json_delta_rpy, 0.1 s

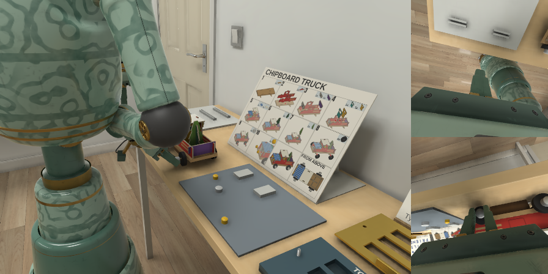R 254 -155 26, 63 -27 -72, 39 92 0, 19. L 334 187 125, 0 1 -100, -39 -92 -1, 0. Base. Camera -312 -755 450, 71 59 -39, 64 -77 0

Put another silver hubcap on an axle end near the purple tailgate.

{"right": {"position": {"x": 1.5, "y": -1.0, "z": 0.1}, "grip": 0.00}}
